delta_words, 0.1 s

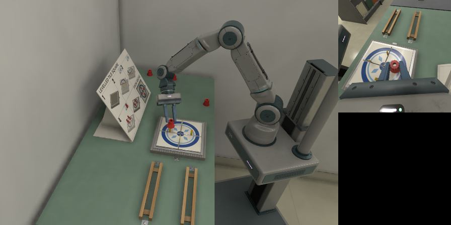R 70 812 967, 17 70 -69, -97 0 -24, 26. Base. Camera 915, 5 62 78, 100 -7 0

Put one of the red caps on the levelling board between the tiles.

R left 1 down 3 away 1 tipaway 0 close 12 B500500500
